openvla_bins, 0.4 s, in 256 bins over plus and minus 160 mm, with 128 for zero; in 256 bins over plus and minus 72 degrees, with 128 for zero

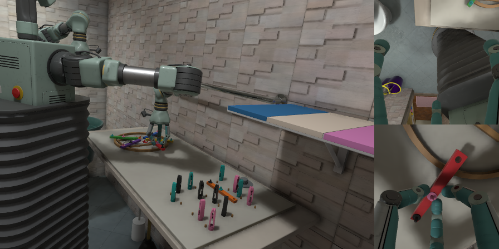R -130 79 1134, -10 96 24, 84 -5 54, 18, tips 0 -20 147, 15 9 146, -12 8 147. L -518 -247 1211, -10 96 25, 93 18 -33, 142, tips 0 82 147, 71 -41 147, -71 -41 147. Base. Camera 1279, 10 -96 -25

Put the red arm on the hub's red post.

107 121 162 129 125 127 7 128 128 128 128 128 128 128 128 128 128 128 128 128 128 128 255 128 128 128 128 128 128 128 128 128 128 128 128
